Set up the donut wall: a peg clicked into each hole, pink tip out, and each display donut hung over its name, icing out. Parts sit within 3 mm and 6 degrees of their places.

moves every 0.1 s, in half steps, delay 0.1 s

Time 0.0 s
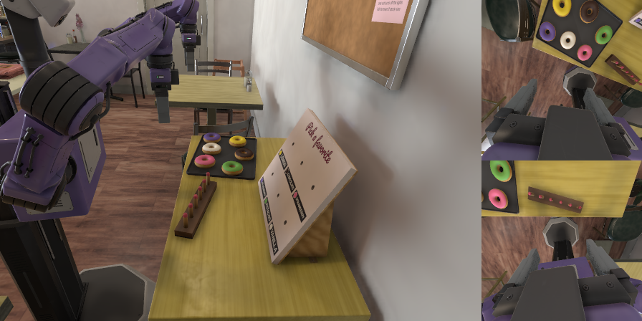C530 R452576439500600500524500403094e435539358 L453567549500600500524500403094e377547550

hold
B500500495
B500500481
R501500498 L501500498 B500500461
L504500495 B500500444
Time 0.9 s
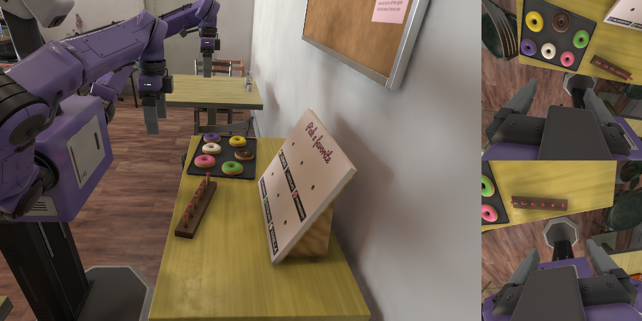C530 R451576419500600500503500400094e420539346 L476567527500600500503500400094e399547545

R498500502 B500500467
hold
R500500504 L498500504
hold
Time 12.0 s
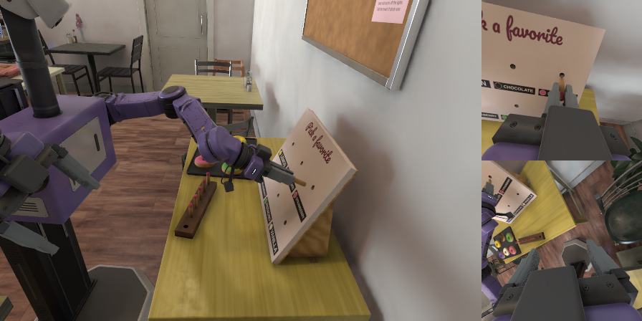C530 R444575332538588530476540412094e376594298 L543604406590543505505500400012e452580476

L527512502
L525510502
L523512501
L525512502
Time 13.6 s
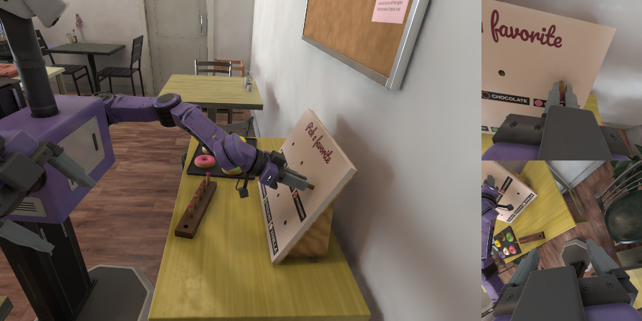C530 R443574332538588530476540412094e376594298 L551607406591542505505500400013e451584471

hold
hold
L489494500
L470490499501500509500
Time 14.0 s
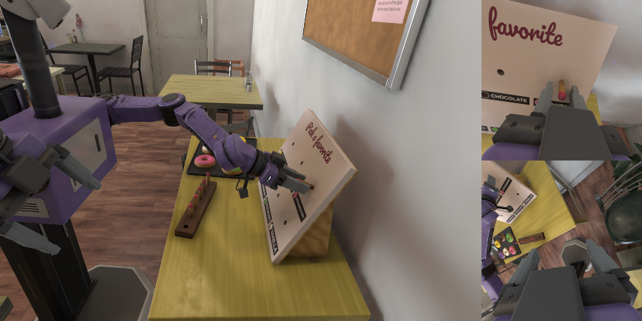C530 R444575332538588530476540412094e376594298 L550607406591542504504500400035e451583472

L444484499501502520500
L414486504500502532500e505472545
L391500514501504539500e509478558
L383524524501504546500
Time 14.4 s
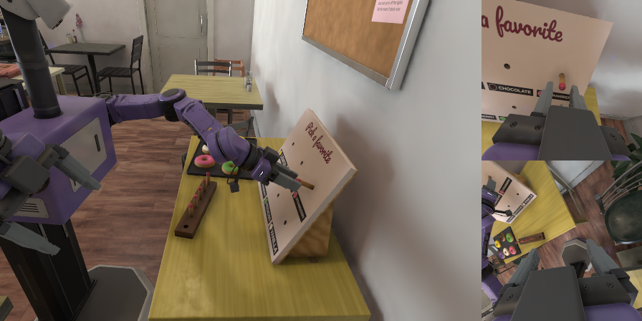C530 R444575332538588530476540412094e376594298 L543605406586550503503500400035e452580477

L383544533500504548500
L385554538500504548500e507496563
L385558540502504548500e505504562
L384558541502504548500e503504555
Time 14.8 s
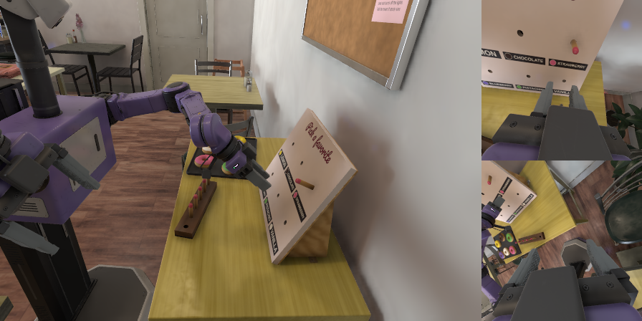C530 R444575332538588530476540412094e376594298 L523611411571571501501501400035e453578488

L383558539501504550503e501502552
L383558539501504550500e499504551
L382558541501504550500e498504547
L382556541501504550500e498510549
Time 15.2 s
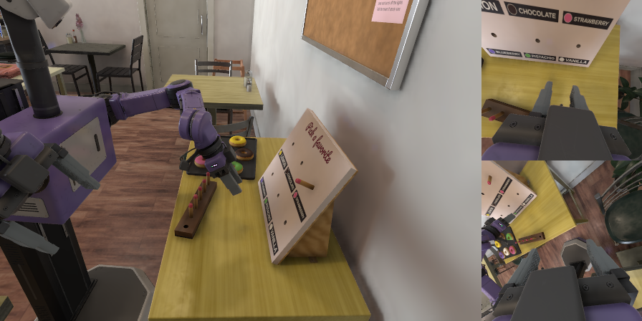C530 R444575332538588530476540412094e376594298 L504621417549587500498501400038e453579498

L382556541501502550500e496510546
L383554539502504548500e497518544
L388552537503504546500e497518540
L406552531501504541500
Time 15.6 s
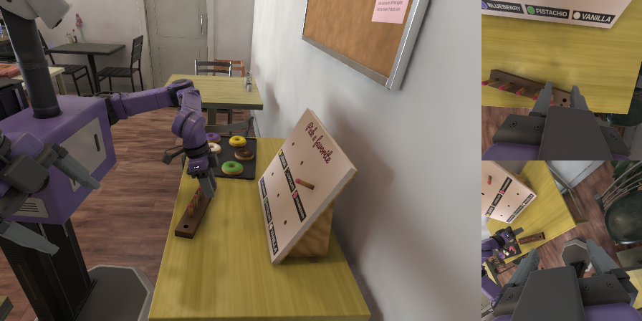C530 R444575332538588530476540412094e376594298 L484630424524597499495501400038e453580506

L427550525501502535500
L457546515501500524500
L480536507500500515500
L493522501
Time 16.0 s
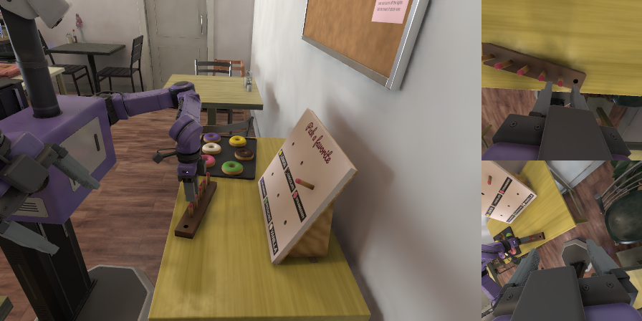C530 R444575332538588530476540412094e376594298 L471638428503600500493500400038e453584511

hold
hold
hold
hold
L499528502500500500493e503520499
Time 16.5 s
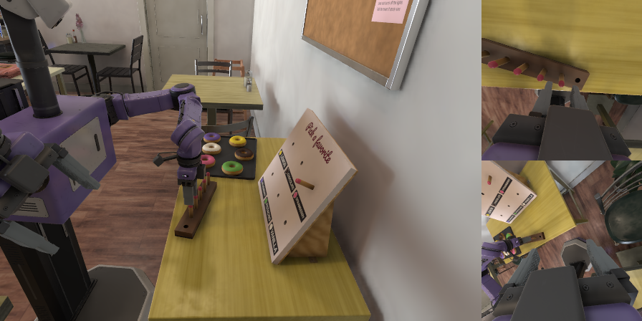C530 R444575332538588530476540412094e376594298 L470641429500600499493499400038e453585511

L499554502502502501489e504538500
L497570501e505548498
L498562499
L498540499
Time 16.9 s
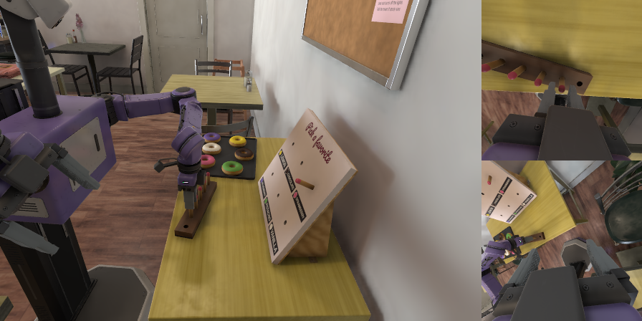C530 R444575332538588530476540412094e376594298 L470648429500600500492500400027e453590511

hold
hold
L500500500498500499474
hold
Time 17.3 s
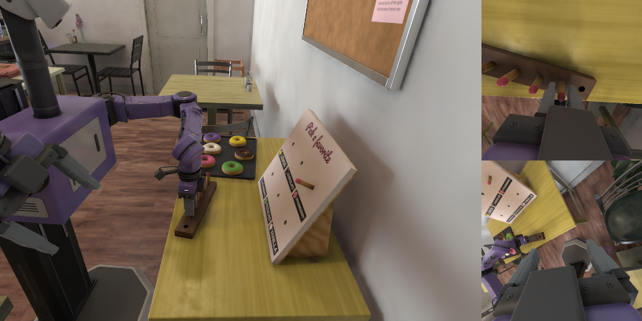C530 R444575332538588530476540412094e376594298 L469653429500600500492500400027e454593511

L500500500
hold
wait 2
L500476500
L502450501501498498500
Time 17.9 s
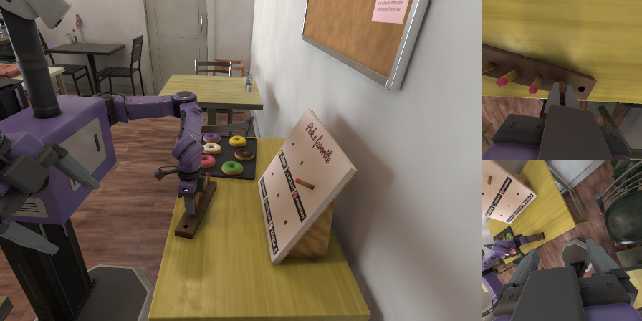C530 R444575332538588530476540412094e376594298 L469653429500600500492500400013e454593511

L508426501501498487500e496452500
L516422502501498477500e493452506
L541424506502496464500e493458508
L563430508499496459500
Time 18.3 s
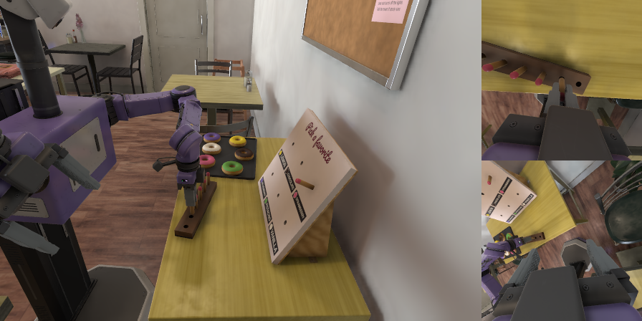C530 R444575332538588530476540412094e376594298 L471643429506600500493500400013e453587511

L585436513499496454500
L595438515499496454500e493478508
L602438515500496452500e494486509
L602436515500496452500e496490505
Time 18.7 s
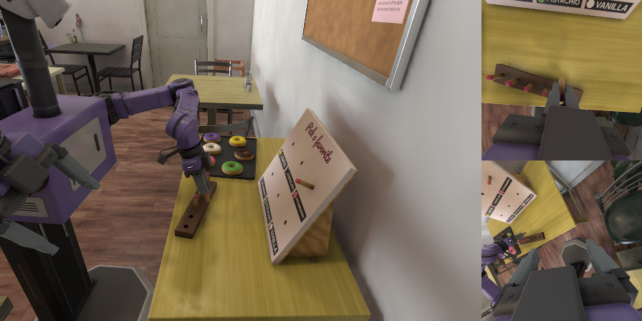C530 R444575332538588530476540412094e376594298 L483632430530595500496501400013e452581513

L602436515500496452500e497496507
L602436515499496454500e498496506
L602436515499494454500e498500504
L602434515500496452500e499500502
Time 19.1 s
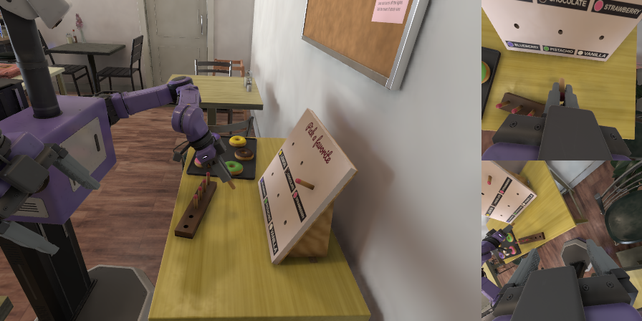C530 R444575332538588530476540412094e376594298 L500621433554584501499502400013e451580514

L599434516500496452500e499500502
L599434516500496452500e501500498
L596434517499496454500e501502498
L592438513498496456500e502504496
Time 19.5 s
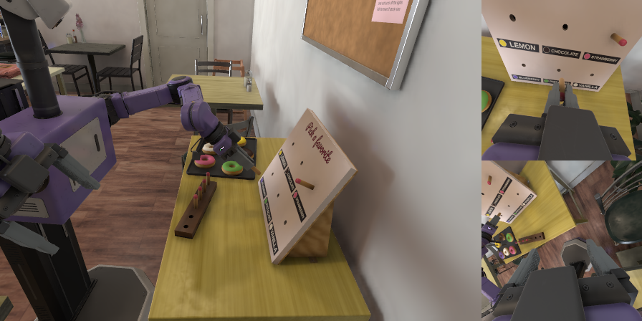C530 R444575332538588530476540412094e376594298 L519609436577564503503502400013e451579514

L584452512499498461500e504510495
L573468510500498468500e506512491
L555488507500498478500
L538502502499500487500
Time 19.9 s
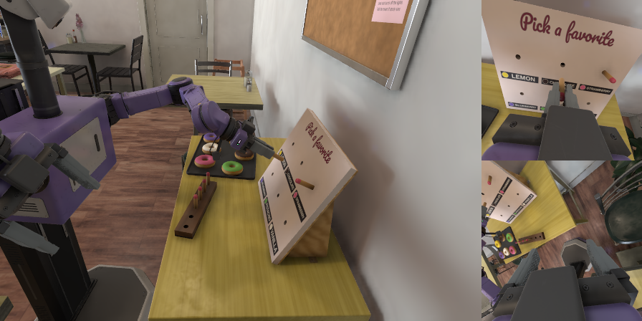C530 R444575332538588530476540412094e376594298 L532601438588548504505501400013e451580513

L520506499
hold
hold
hold
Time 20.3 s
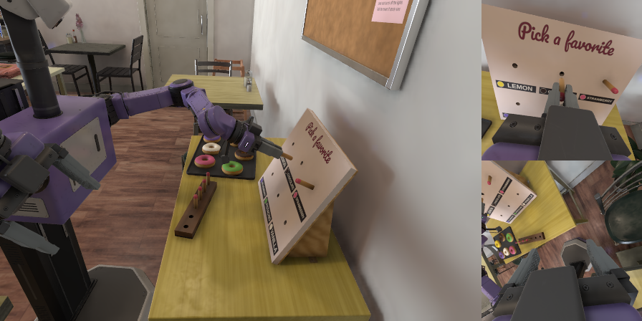C530 R444575332538588530476540412094e376594298 L537601438590543504505500400013e452582512

hold
L515506500
L530512501
L539518501
L538520502
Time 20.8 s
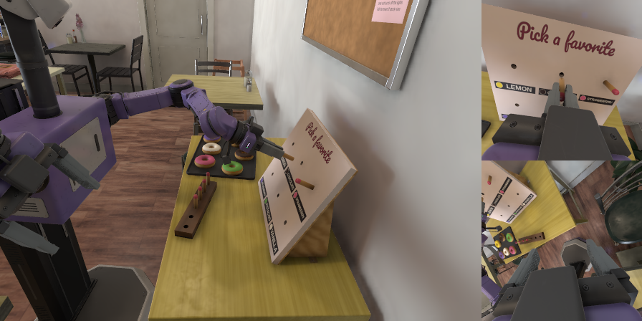C530 R444575332538588530476540412094e376594298 L539602438590543504505500400013e452582511

L532516502501500498500
L527512502
L525510502
L525512502
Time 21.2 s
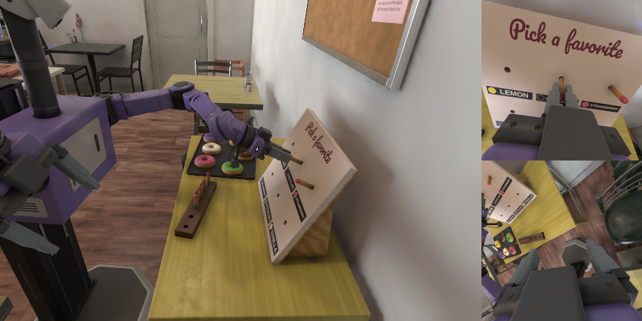C530 R444575332538588530476540412094e376594298 L545605439591542505505500400013e453584508

L525512502
L530516501e506516485
L538522502
L538522502
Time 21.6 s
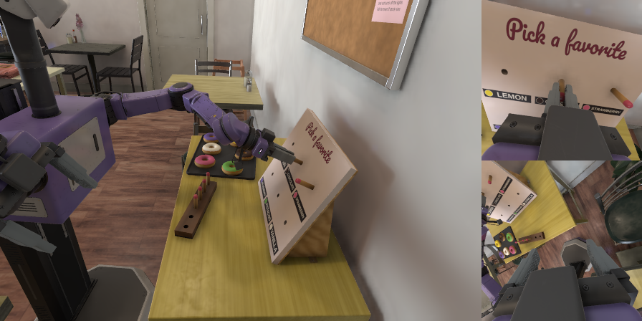C530 R443574332538588530476540412094e376594298 L548606439591542505505500400013e454584507

hold
L533522503
hold
hold
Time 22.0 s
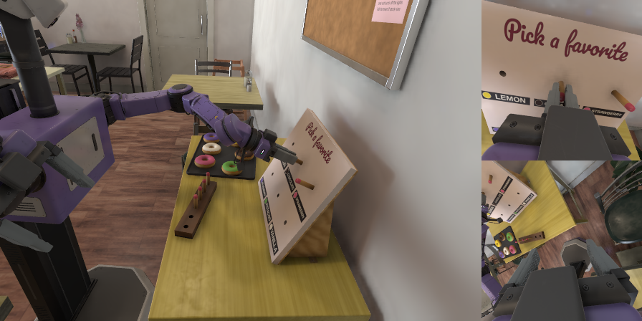C530 R442574332538587530476540412094e376594298 L549606439591541505505500400013e454585506

hold
hold
L510514502
L497508501498500504522
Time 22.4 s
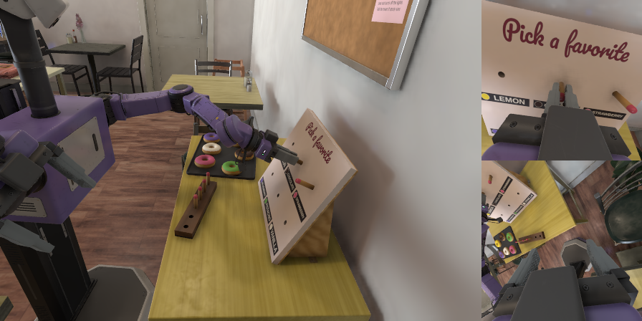C530 R442574332538588530476540412094e376594298 L550606439591541505505501400013e454586505

L496506500
hold
hold
L489494500
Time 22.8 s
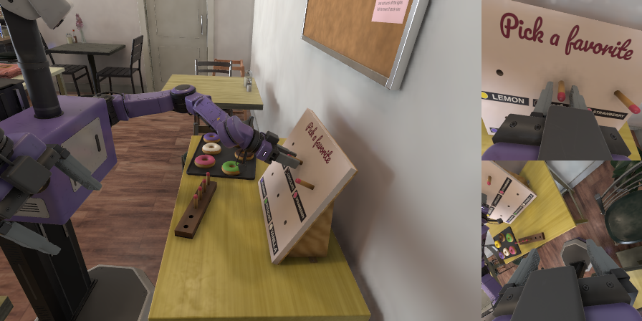C530 R444575332537588530476540412094e376594298 L550608439590542505505500400035e454585506

L470488499501502509500
L445484497501502520500
L415486498500504532500e492480525
L393500498501504539500
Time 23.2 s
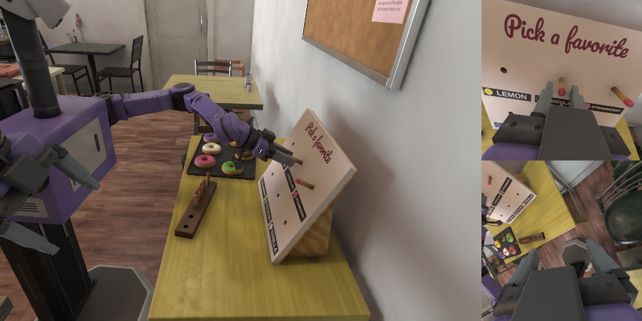C530 R444575332538588530476540412094e376594298 L546606438589546504505500400035e453583508

L385524501501504546500
L389544503500504548500e491492527
L390556505500504548500e492496525
L391562503501504550500e494500521
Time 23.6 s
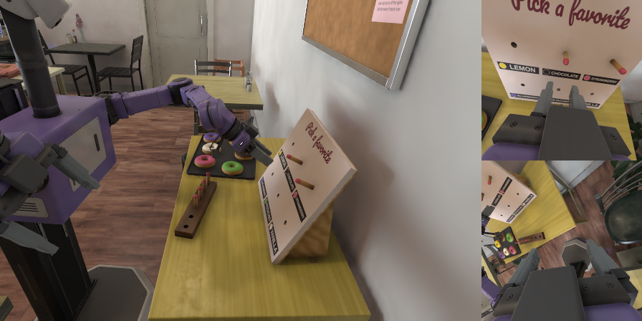C530 R444575332538588530476540412094e376594298 L527608438576565502502501400035e451580513

L390560505501504550500e492496519
L388558504501504550503e493496517
L388558504502504548500e493498517
L388558504502504548500e495498513
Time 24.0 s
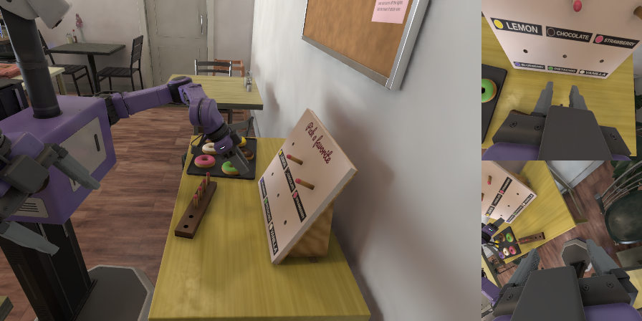C530 R444575332538588530476540412094e376594298 L507619439552585500498502400038e450580518

L387556506502504548500e496506516
L387554506501504550500
L390554505501504550500
L395554505500504548500e498510510
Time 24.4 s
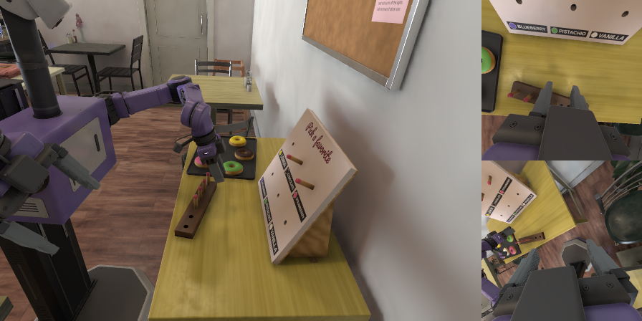C530 R444575332538588530476540412094e376594298 L490627440530595500496502400038e449581520

L410552504501504541500e500520511
L431552505502502533500
L458546502501502524500
L480536501
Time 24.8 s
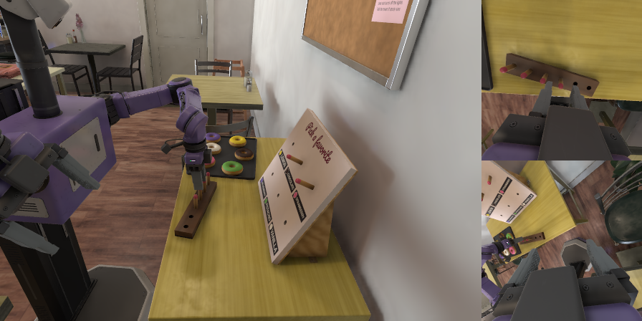C530 R444575332538588530476540412094e376594298 L474637441505600500493501400038e449584521

L494522500
L498510499
L498504499499500502500
hold
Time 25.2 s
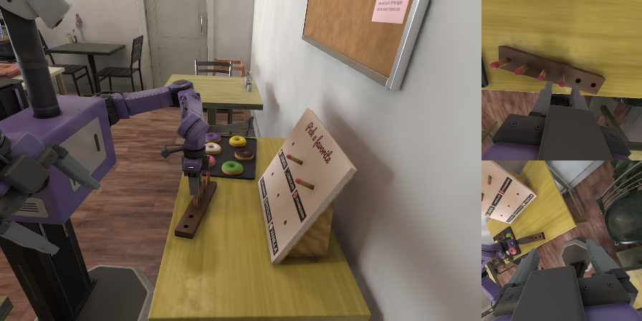C530 R444575332538588530476540412094e376594298 L472641441501600500492500400038e449585521

L500500500
hold
hold
L500526500500500500493
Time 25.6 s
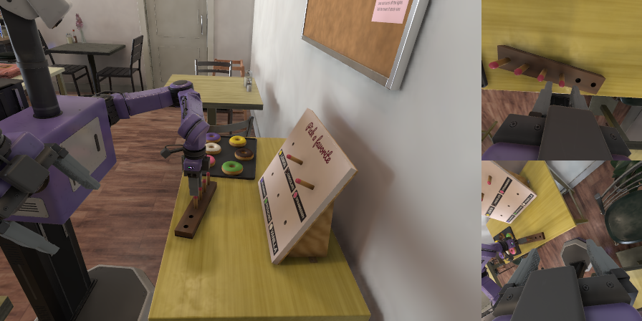C530 R444575332538588530476540412094e376594298 L472641440500600500492500400038e450585521

L498554499500500500489e504534500
L497570501e505540498
L498562499e503540503
L499538502
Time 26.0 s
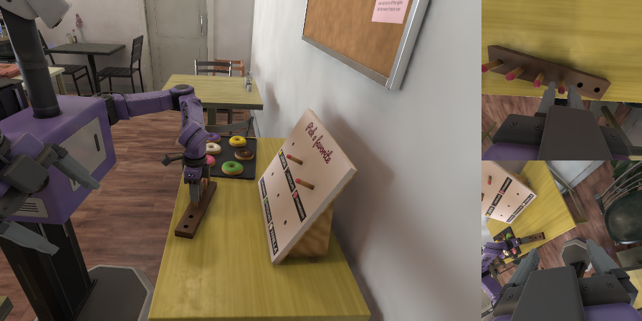C530 R444575332538588530476540412094e376594298 L472649440500600500493500400027e450589521

hold
L500504500
L500500500500500500474
hold
L500500500
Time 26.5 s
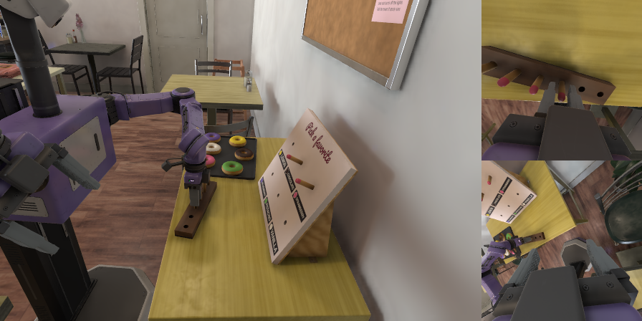C530 R444575332538588530476540412094e376594298 L472653440500600500492500400027e450592521

hold
hold
hold
hold
hold
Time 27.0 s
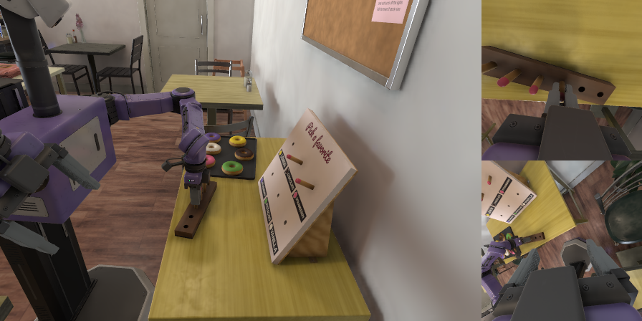C530 R444575332538588530476540412094e376594298 L472653440500600500492500400013e450592521

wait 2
L500474500
L500450500501500498500
L506426502501498487500e493458506
L515422506499496476500e489458511
L538424518500496463500e485464522
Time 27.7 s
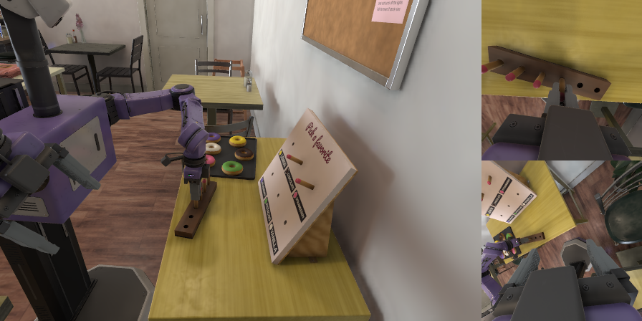C530 R444575332538588530476540412094e376594298 L472646440502600500493500400013e450588521

L562430529499496459500e482472527
L581436539501496455500e481480531
L592438546499496454500e479490535
L595438547500496452500e480494533
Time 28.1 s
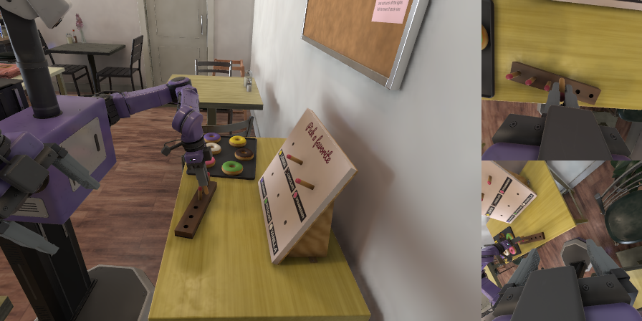C530 R444575332538588530476540412094e376594298 L481634444524597500495501400013e447583526

L597438548499496454500e481502536
L595436547500496452500e483506532
L595436549499496454500
L595436549500494452500
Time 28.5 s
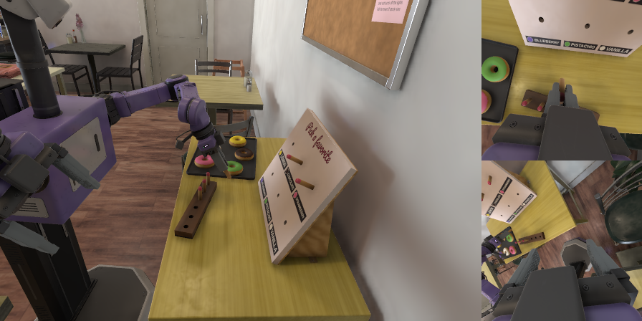C530 R444575332538588530476540412094e376594298 L499622453552586501498502400013e443583533

L595434549500494452500
L593434548500496452500e487514523
L593434548500496452500
L591436548499496454500
